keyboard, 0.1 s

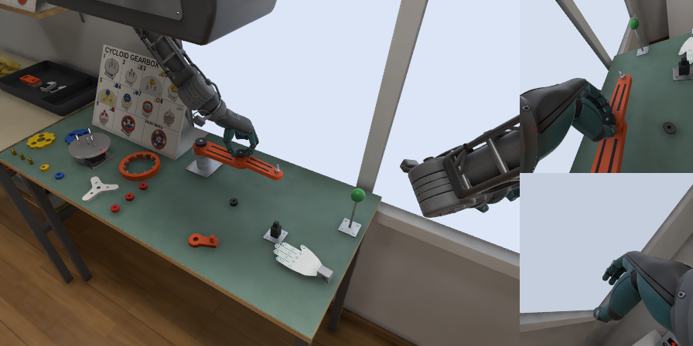R 436 453 459, 53 82 21, 76 -57 32, 55, tips 15 12 124, 24 82 125, 6 81 125, -10 41 66. L -58 633 819, 0 100 1, -99 0 -13, 23, tips 16 -28 124, 23 -67 125, 6 -67 124, -10 -40 63. Base. Camera 1555, 0 66 75, 100 0 0

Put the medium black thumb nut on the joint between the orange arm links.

R> x1 L> e12 x15
